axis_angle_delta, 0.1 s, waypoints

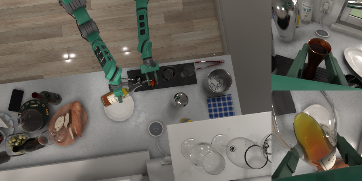R 499 -389 1026, 32 -22 -92, 82 -42 39, 74. L 592 -187 1008, 85 -47 -24, -48 -88 0, 39. Base. Camera 653 -390 2282, -9 8 -99, 67 74 0

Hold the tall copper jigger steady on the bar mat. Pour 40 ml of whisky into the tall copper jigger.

right position: 0.2 0.4 0.1; rotation: 0.94 -0.33 -0.01 3.7; gripper: 6.4
left position: 0.0 -0.1 0.0; rotation: -0.10 0.97 -0.23 0.1; gripper: 3.0
base: 0.0 -0.1 0.0
